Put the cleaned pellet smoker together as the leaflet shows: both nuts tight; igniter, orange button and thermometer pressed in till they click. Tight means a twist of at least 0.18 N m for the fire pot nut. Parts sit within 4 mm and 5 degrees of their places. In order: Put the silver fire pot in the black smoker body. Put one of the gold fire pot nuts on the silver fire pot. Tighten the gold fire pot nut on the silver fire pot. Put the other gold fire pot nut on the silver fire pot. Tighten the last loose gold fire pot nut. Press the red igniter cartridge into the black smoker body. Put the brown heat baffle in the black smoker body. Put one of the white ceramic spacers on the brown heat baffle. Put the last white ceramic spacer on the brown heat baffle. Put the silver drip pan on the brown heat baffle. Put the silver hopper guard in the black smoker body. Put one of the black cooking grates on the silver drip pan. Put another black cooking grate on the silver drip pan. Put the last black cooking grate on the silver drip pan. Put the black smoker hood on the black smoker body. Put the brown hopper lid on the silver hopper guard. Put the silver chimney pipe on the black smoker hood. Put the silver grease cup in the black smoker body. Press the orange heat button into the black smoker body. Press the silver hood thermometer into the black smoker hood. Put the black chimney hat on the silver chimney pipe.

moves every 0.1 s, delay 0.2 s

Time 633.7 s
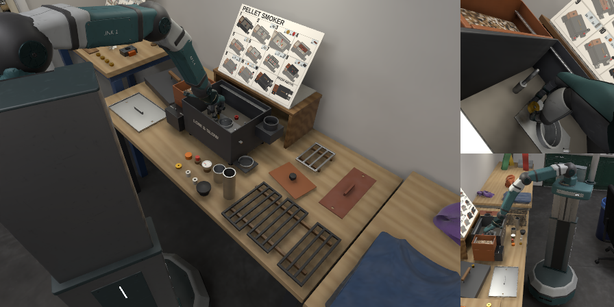C545 R488707518500600500555500584008t506530624i517562625m507544572e450580453

Rt503497500i502505500
Rt495500500i507502500
Rt488504500i512497500
Rt486507500i513493500
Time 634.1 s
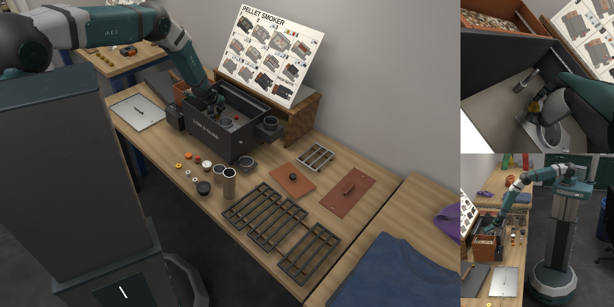C545 R488707518500600500555500584016t512526624i518568625m507544572e450580453

Rt490508500i508492500
Rt500511500i500490499
Rt510515499i494486496
Rt513518498i492484495
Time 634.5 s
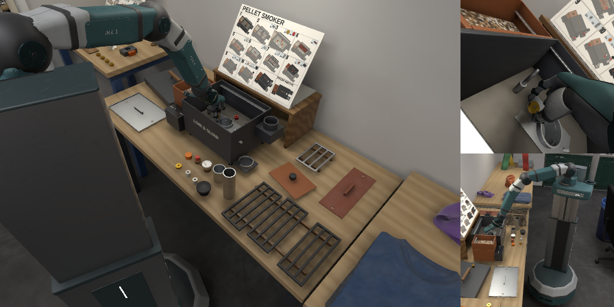C545 R488707518500600500555500583005t499532625i530560625m507544572e450580453

Rt515511499i494489496
Rt515511498
Ri494490495
Rt515513497i494489495
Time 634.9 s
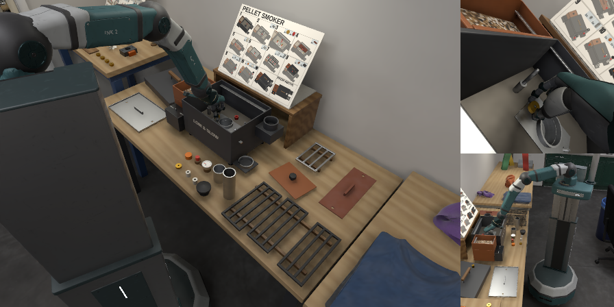C545 R488707517500600500555500584002t502534625i527558625m507544572e450580453

Rt515514496
Rt515515495i496488495
Rt515516495i496487495
Rt515517495
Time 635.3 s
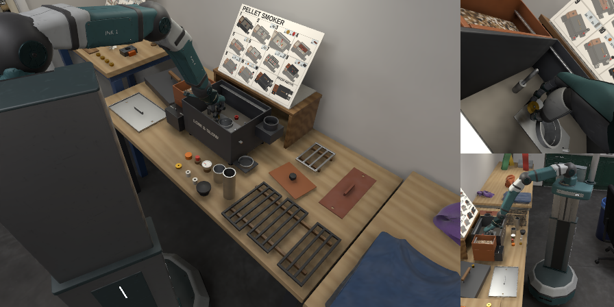C545 R488707518500600500555500584005t505532625i522560625m507544572e450580453

hold
Rt509498500i497504500
Rt509495500i497507500
Rt507495500i498507500
Rt499498500i504504500
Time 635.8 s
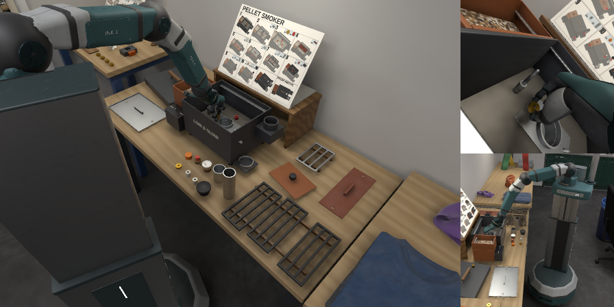C545 R488707518500600500555500584008t507530624i518562625m507544572e450580453

Rt490502500i510499500
Rt486506500i514495500
Rt488508500i511492500
Rt496510500i503491499
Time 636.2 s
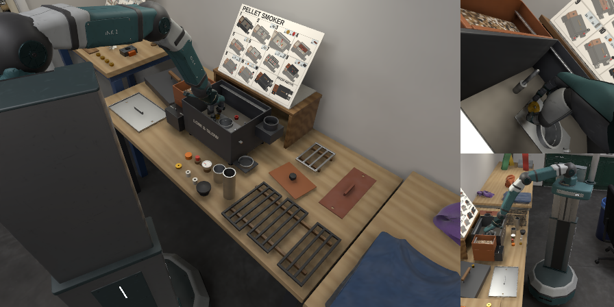C545 R488707518500600500555500584015t510526625i520568625m507544572e450580453

Rt507514499i496487497
Rt513517498i492484495
Rt515512499i494489496
Rt515511499i494490496
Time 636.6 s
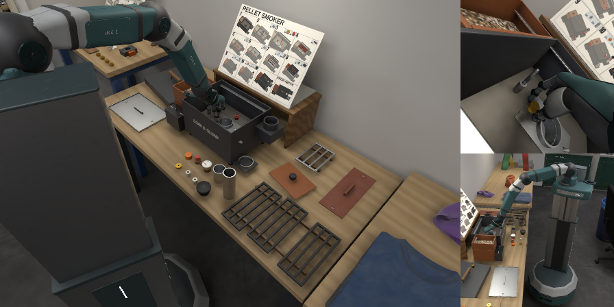C545 R488707517500600500555500583003t500534625i529558625m507544572e450580453

Rt514511498
Rt515512497i494489495
Rt515513496i494489495
Rt515515495i494488494
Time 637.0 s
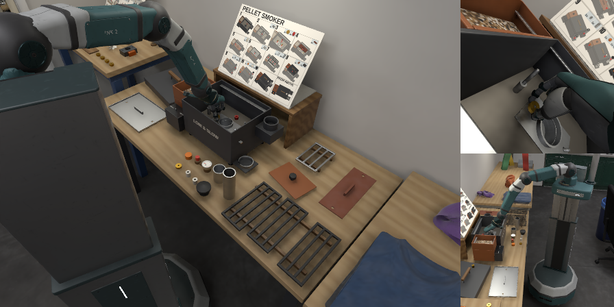C545 R488707517500600500555500584003t503533625i526558625m507544572e450580453

Rt515516495i495488495
Ri496487495
Rt514517495
Rt509498500i496503500
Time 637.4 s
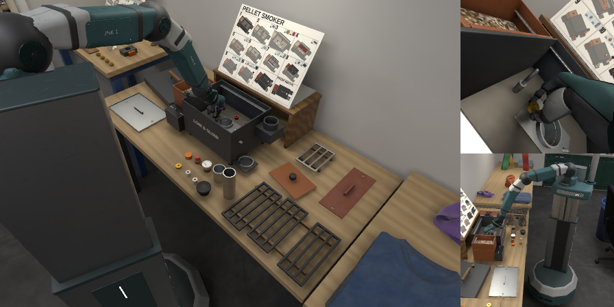C545 R488707518500600500555500584006t506531624i520561625m507544572e450580453

Rt509496500i498506500
Rt508495500i498507500
Rt502498500i503504500
Rt493501500i508501500
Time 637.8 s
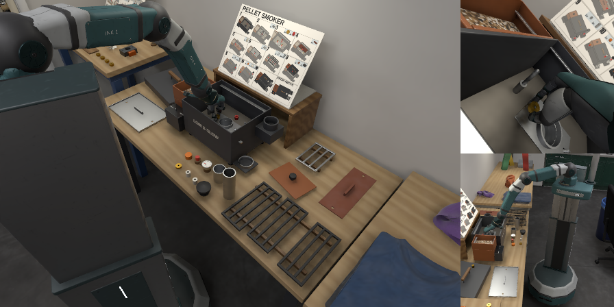C545 R488707518500600500555500584012t509528624i516565625m507544572e449580453

Rt487505500i513496500
Rt486507500i513493500
Rt493509500i507492500
Rt503512500i499489498
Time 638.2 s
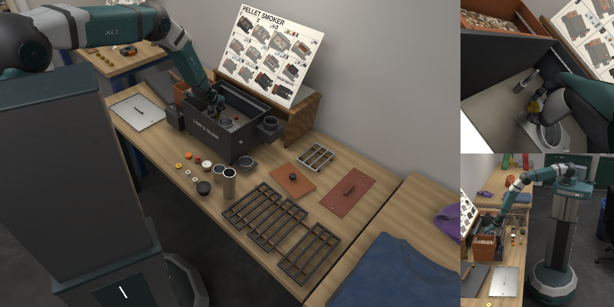C545 R488707518500600500555500583014t507527625i523567625m507544572e450580453

Rt511516499i493485496
Rt513517498i492485495
Rt515511499i494490497
Rt515511498i494490496
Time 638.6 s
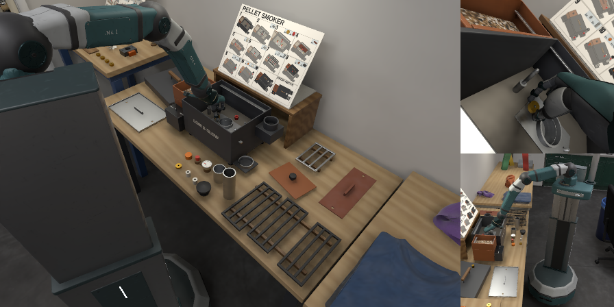C545 R488707517500600500555500583001t501535625i528557625m507544572e450580453

Rt515512497i494490495
R501502501t515513496
Ri494489494
Rt515516495i494488495
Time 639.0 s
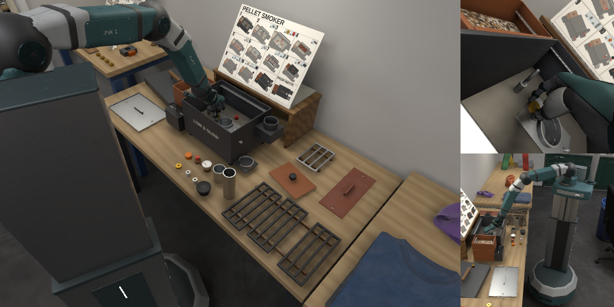C545 R488707518500600500555500584004t504533625i525559625m507544572e449580453

Rt514517495
Rt514517494i497487495
hold
Rt509497500i497505500
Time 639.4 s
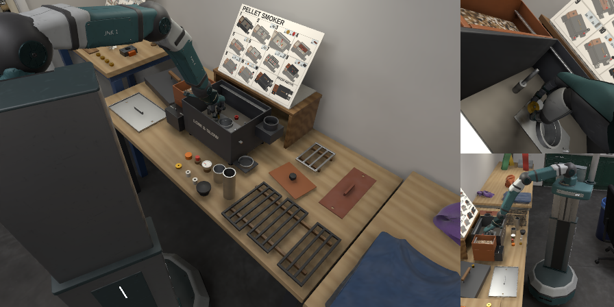C545 R488707518500600500555500584007t506531624i518561625m507544572e450580453

Rt508495500i498507500
Rt506496501i500507501
Rt498499500i506503500
Rt490503500i512498500
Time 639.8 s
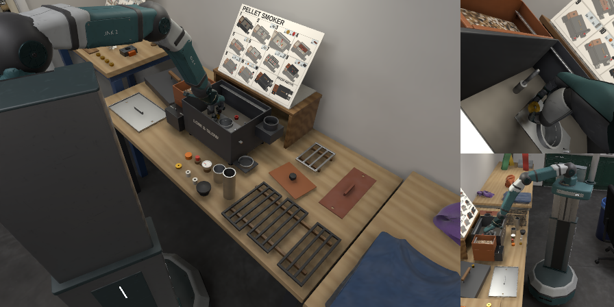C545 R488707518500600500555500584014t511527624i515566625m507544572e450580453

Rt487506500i514494500
Rt489508500i509493500
Rt498510500i501490499
Rt508515499i495486497
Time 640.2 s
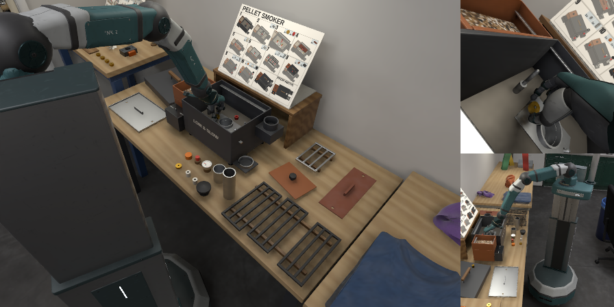C545 R488707518500600500555500583012t504528625i527566625m507544572e450580453

Rt513518498i492484495
Rt515512499i494489496
hold
Rt515512498i495490496
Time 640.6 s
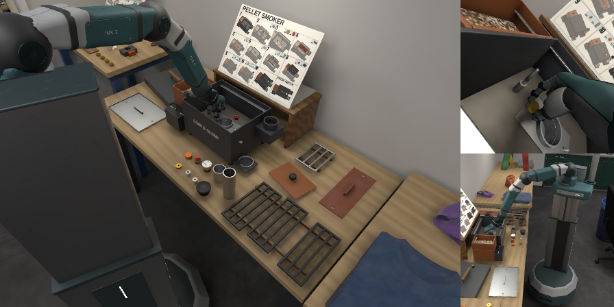C545 R488707517500600500555500583001t501535625i527557625m507544572e450580453

Rt515513497i494490495
Rt515514496
Rt515515495i494488494
Rt515516495i495487495
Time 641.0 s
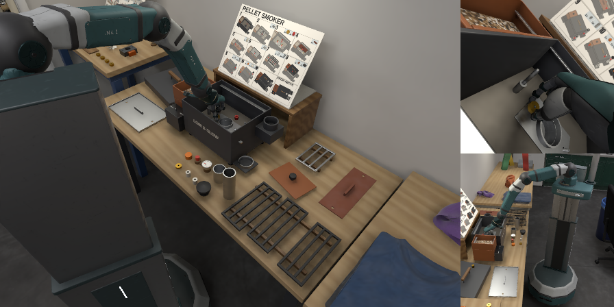C545 R488707518500600500555500584005t504532625i523560625m507544572e450580453

Rt515516495
Ri498486495
Rt509498500i496504500
Rt509495500i497507500
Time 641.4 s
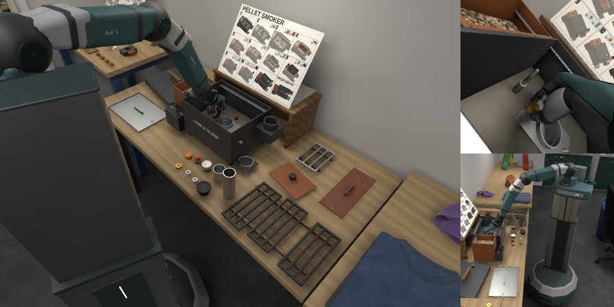C545 R488707518500600500555500584007t505531624i518562625m507544572e450580453

Rt508495500
Rt501498500i504504500
Rt492501500i510500500
R500501500t487505500i514496500
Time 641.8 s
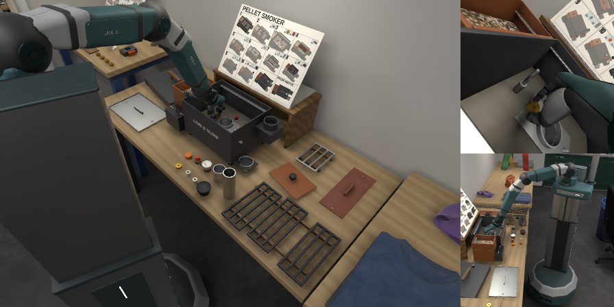C545 R488707518500600500555500584015t512526624i516567625m507544572e450580453

Rt486508500i512493500
Rt494509500i505491499
Rt505513500i497488498
Rt512517498i492484495
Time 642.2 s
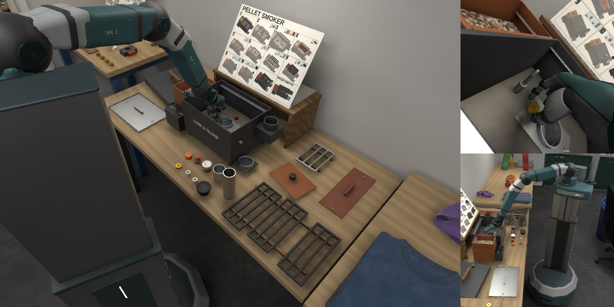C545 R488707518500600500555500583007t499532625i531562625m507544572e450580453

Rt516512499i493488496
R500501501t515511499
Rt515511498i494490496
Rt514512497
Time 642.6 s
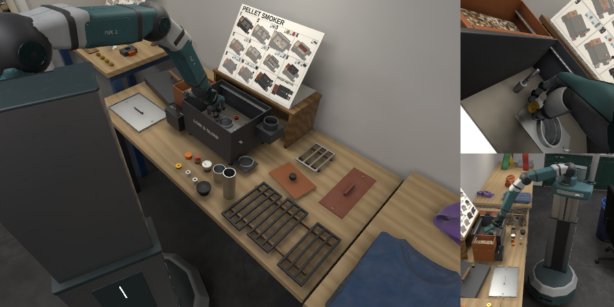C545 R488707517500600500555500584001t501534625i527557625m507544572e450580453

Rt515513496i494489495
Rt515515496i495489495
Rt515516495i495488495
Ri495487495
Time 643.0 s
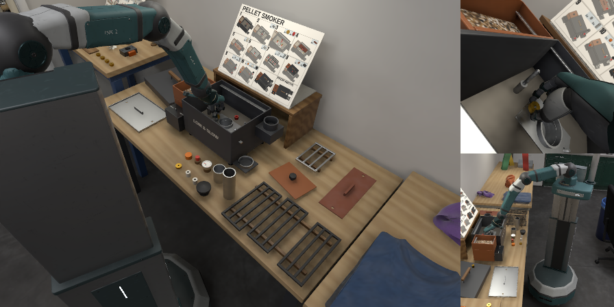C545 R488707518500600500555500584006t505532625i523560625m507544572e450580453

Rt514517495
Rt509499500i496503500
Rt508497500i498505500
Rt508495500i499507500
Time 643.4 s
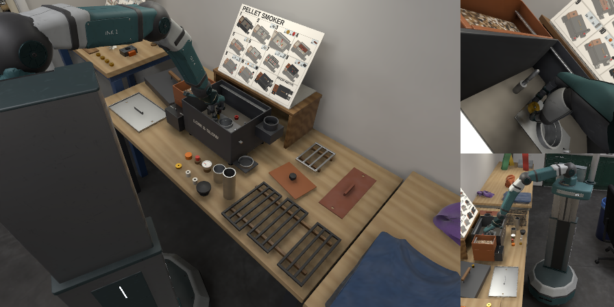C545 R488707518500600500555500584008t506530624i517562625m507544572e450580453

Rt503497500i502504500
Rt495500500i508501500
Rt488504500i512497500
Rt486507500i513494500
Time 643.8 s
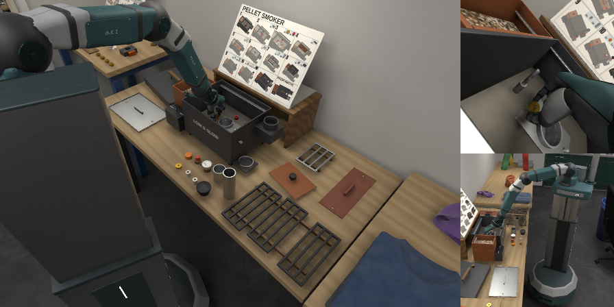C545 R488707518500600500555500584015t513526624i517568625m507544572e450580453

Rt491508500i508492500
Rt500511500i500490499
Rt510515499i494485496
Rt513518497i492484494
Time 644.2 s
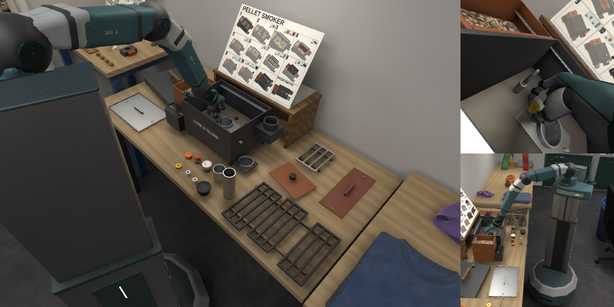C545 R488707518500600500555500583005t500532625i530560625m507544572e450580453

Rt515512499i494490496
Rt514511498
Rt515511498i494490496
Rt515512497i494490495
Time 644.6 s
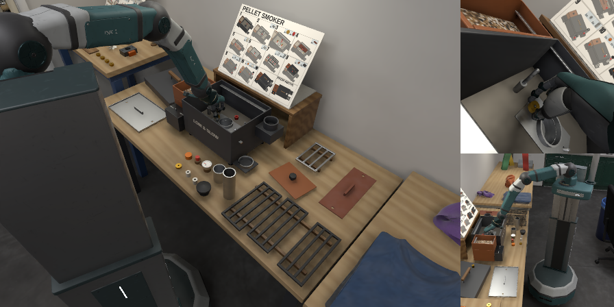C545 R488707517500600500555500584001t502535625i527557625m507544572e450580453

Rt515514496i494489495
Rt515515495i494488494
Rt515516495
Ri496487495
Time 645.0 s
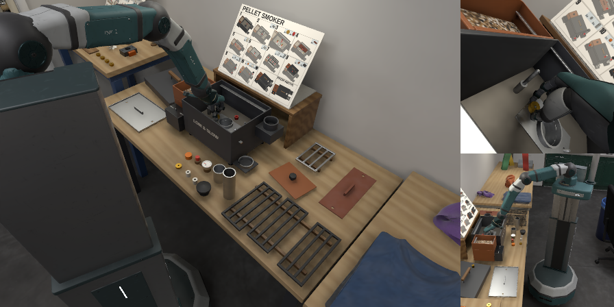C545 R488707518500600500555500584006t505531625i521561625m507544572e450580453

Rt514517495
Rt509498500i497504500
Rt509495500i499507500
Rt507495500
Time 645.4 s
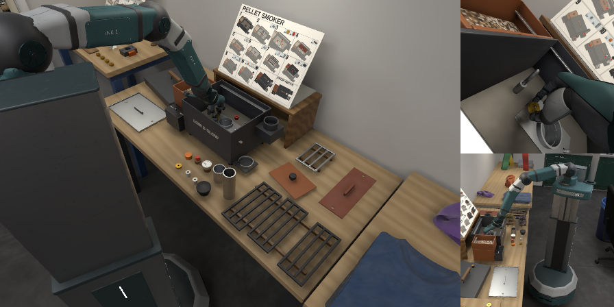C545 R488707518500600500555500584008t506530624i516562625m507544572e450580453

Rt499498500i505503500
Rt490502500i510498500
Rt486506500i513494500
Rt488508500i511492500
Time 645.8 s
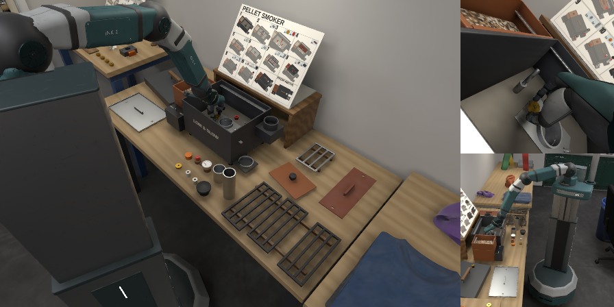C545 R488707518500600500555500584015t510526624i520568625m507544572e450580453

Rt497510500i504491499
Rt507514499i496487497
Rt513517498i492484495
Rt515512499i493489496
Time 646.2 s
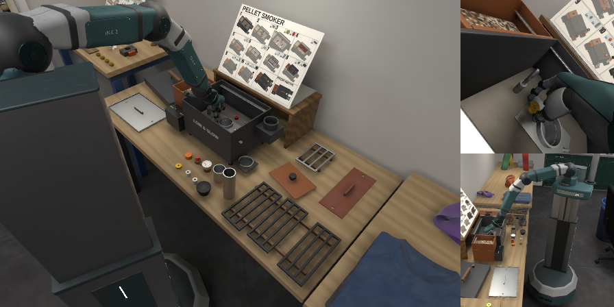C545 R488707517500600500555500583004t499533625i530559625m507544572e450580453

hold
Rt514511498
Rt514512498i495490496
Rt515513497
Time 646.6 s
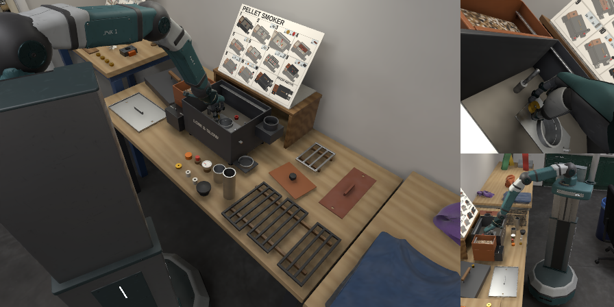C545 R488707517500600500555500584002t503534625i526557625m507544572e449580453

Rt515514496i495490495
Ri495489495
Rt515515495
Rt514516495i496488495
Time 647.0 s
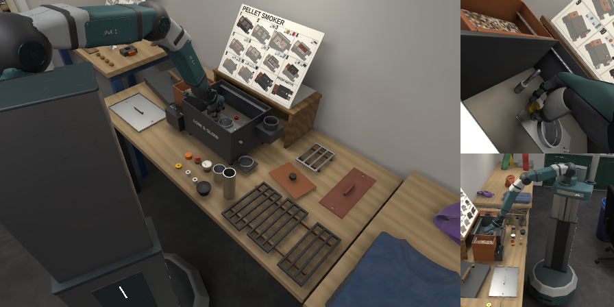C545 R487707518500600500555500584005t504532625i524559625m507544572e449580453

Rt505499500i497504500
Rt503496500i498506500
Rt503495500i500507500
Rt500497500i503504500
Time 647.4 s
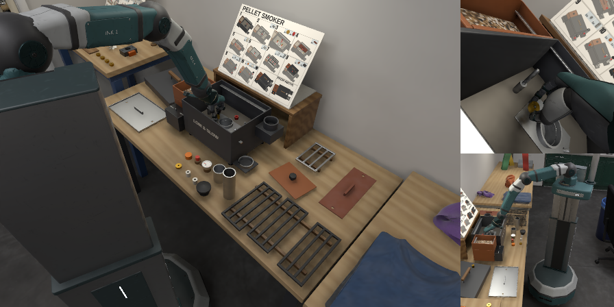C545 R488707518500600500555500584009t507530624i519563625m507544572e450580453

R500500500t495500500i507500500
R500500500t491504501i510495500
Rt490506500i509493500
Rt496508500i505493500
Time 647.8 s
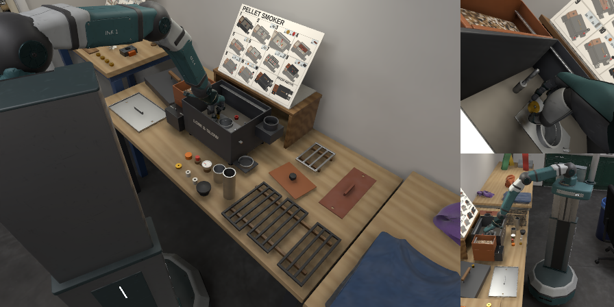C545 R488707518500600500555500583013t504528625i526566625m507544572e450580453

Rt505512499i498489498
Rt512515499i493485496
Rt514516498i492485495
Rt515511499i494490496
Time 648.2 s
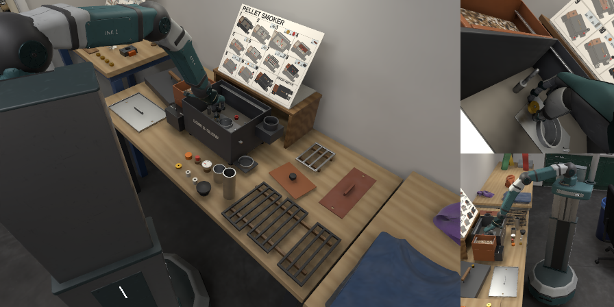C545 R488707517500600500555500583000t500535625i529557625m507544572e450580453

hold
hold
Rt513512498i495490496
hold
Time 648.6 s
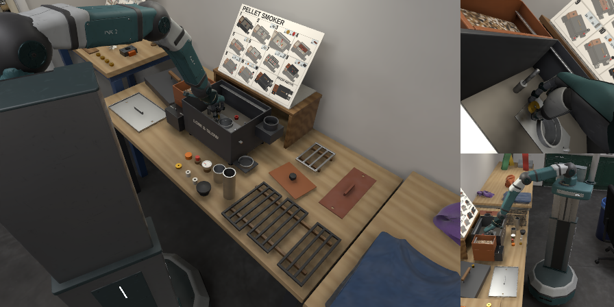C545 R488707517500600500555500584002t503534625i527557625m507544572e450580453

Rt513513497
hold
Rt513514497i496490495
hold
Rt499499500i500505500
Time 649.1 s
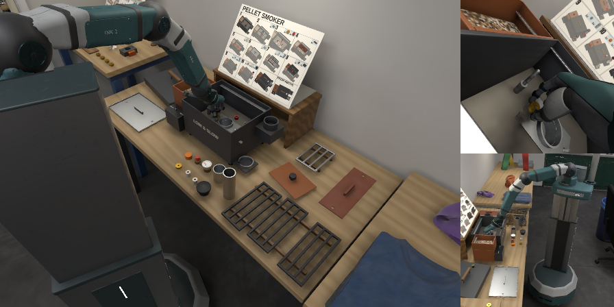C545 R488707518500600500555500584004t504532625i525558625m507544572e449580453

Rt498497499i503506500
hold
Rt497500499i504502500
Rt496502500i504499500
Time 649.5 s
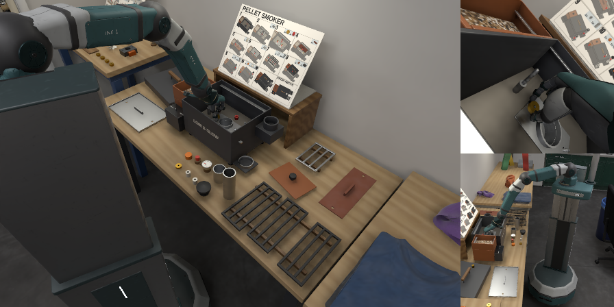C545 R488707518500600500555500583010t503530624i526564625m507544572e450580453

Rt495504500i504497500
Rt497505500i502496500
Rt503508500i498492499
Rt510513500i493487497
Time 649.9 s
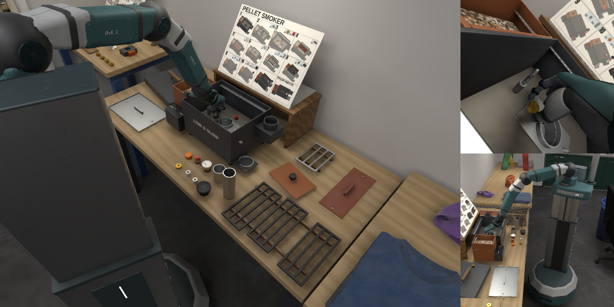C545 R488707518500600500555500583007t499532624i531563625m507544572e450580453

Rt514516498i492484495
Rt516511499i494490496
Ri495490496
hold
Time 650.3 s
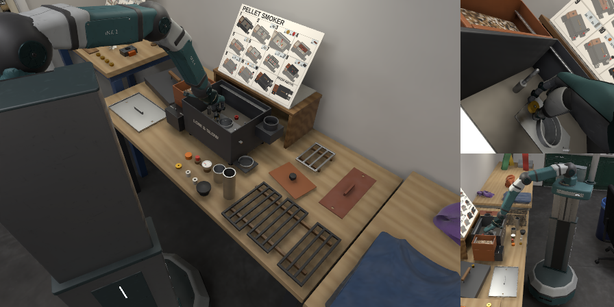C545 R488707517500600500555500583000t500535625i528557625m507544572e450580453

hold
hold
Rt512512498i495490496
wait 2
Ri496490496
Rt508516498i497489496
Rt502508499i500496498
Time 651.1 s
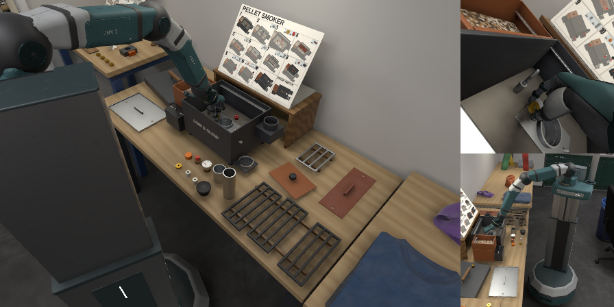C545 R488707518500600500555500584004t504532625i525559625m507544572e450580453

Rt496501499i504503500
Rt496499499i503505500
Rt501496499i500507500
Rt507494500i493507500
Rt513494500i489506500
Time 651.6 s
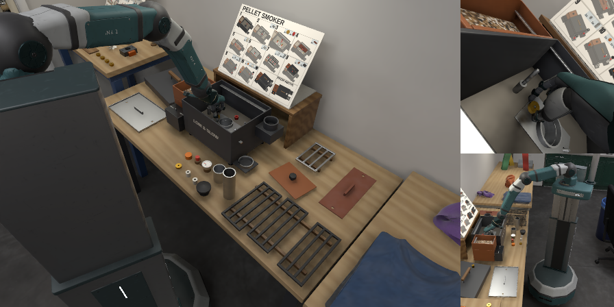C545 R488707518500600500555500583006t500532625i528562625m507544572e450580453

Rt501500500i499500500
Rt501500500i500500501
Rt506498500i496501501m500500502
Rt507497499
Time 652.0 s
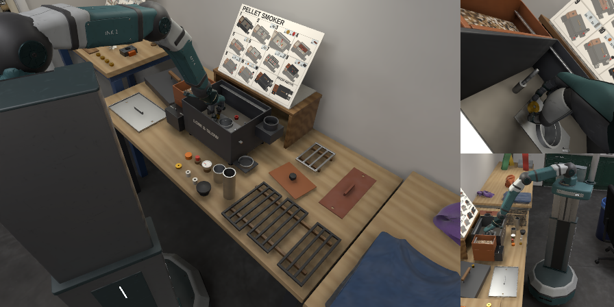C545 R488707518500600500555500583013t507528625i523567625m507544572e450580453

Rt508509500i494498500
Rt503502500i497495500
Rt502500500i499494500
Ri500493499
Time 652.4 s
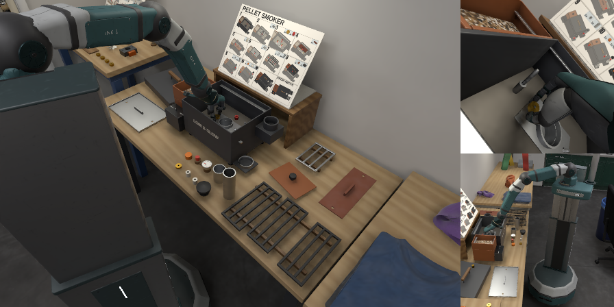C545 R488707518500600500555500583013t514528625i516567626m507544574e450580453

Rt501509498i500495498
Rt501516497i501491497m500500498
Rt501522494i502486495m500500497
Ri503484495
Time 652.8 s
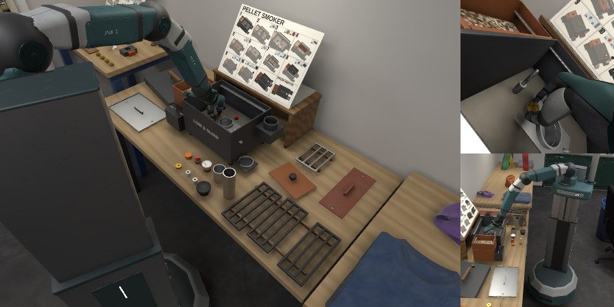C545 R488707518500600500555500583012t515528625i515564625m507544574e450580453

Rt501518495m500500497
Rm500500497
Rm500500497
hold
Rt500517495m500500497
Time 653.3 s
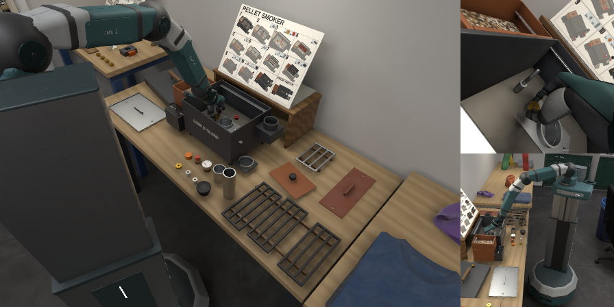C545 R488707518500600500555500583009t515530625i516564625m507544569e450580453

hold
hold
Rm500500497
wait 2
Rm500501498
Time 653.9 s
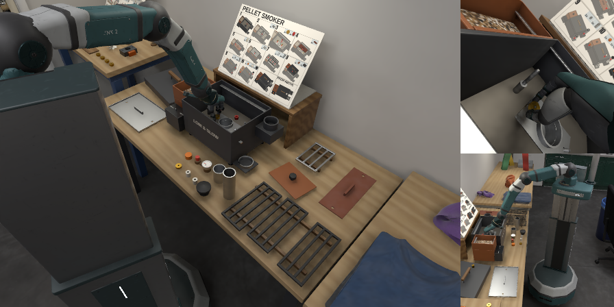C545 R488707518500600500555500583009t515530625i516564625m507544565e450580453

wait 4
Rt502514496i502487496m500500501
Rt500500499i500500499m500500502
Rt499495500i500505500m500500503
Rt495496500i504504500
